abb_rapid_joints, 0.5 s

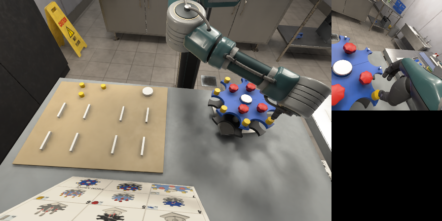R joints 78 13 -88 58 125 -72 -82, 561 93 172, -6 12 -99, -45 88 13, 32, tips 15 23 125, 24 70 126, 6 70 125, -10 40 61, -22 39 55. Torso joints 823. Base. Camera 808 -357 611, -58 13 -81, 17 98 4
MoveAbsJ [78.2,13.3,-88.1,57.6,125.0,-72.4,-82.1], vmax, fine, tool0;
g_MoveTo 31.6;
Set_thumb [14.8,23.1,124.5];
Set_index [23.6,69.9,125.5];
Set_middle [6.3,69.6,125.0];
Set_ring [-9.9,40.1,61.5];
Set_little [-21.9,39.3,55.3];
Set_torso [822.6];
Set_base [0.0,0.0,0.0];

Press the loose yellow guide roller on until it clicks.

MoveAbsJ [75.9,11.5,-89.5,53.7,125.6,-71.4,-85.7], vmax, fine, tool0;
g_MoveTo 31.2;
Set_thumb [14.8,24.0,124.5];
Set_index [23.6,70.3,125.5];
Set_middle [6.3,69.3,124.9];
Set_ring [-9.9,40.1,66.1];
Set_little [-21.3,39.2,58.9];
Set_base [0.0,-0.1,0.0];
